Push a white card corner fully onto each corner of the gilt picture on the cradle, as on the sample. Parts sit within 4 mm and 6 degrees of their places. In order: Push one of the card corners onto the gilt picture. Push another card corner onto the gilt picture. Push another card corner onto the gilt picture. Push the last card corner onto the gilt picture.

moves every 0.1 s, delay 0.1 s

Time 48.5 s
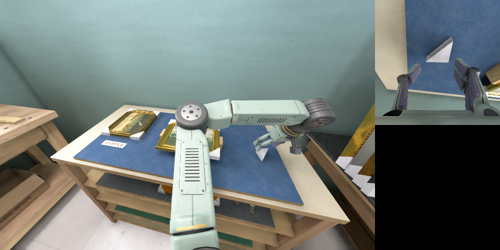C535 R591604357497592540400500493076e502554332

R500512502
hold
R500500500
R500500500500501500481
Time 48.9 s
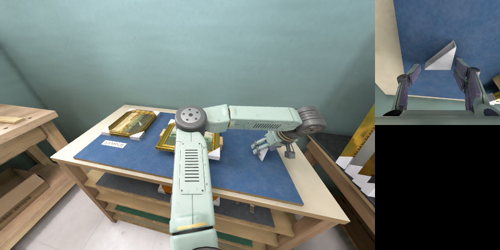C535 R591608358497591540400500494076e502555332

hold
hold
hold
hold
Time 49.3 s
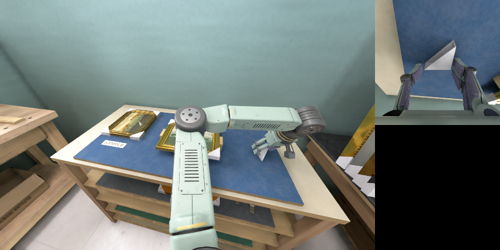C535 R591608358498591540400500495060e502555332

hold
R500498500
R500490498
R500482496e500495499
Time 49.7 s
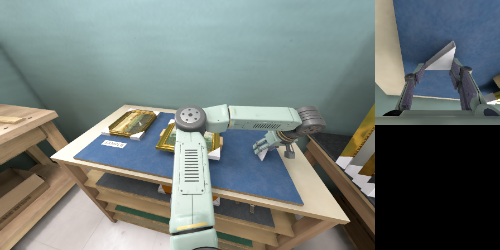C535 R591608358498592540400500495057e502554332

R500481496
R500485497
R500491498
hold
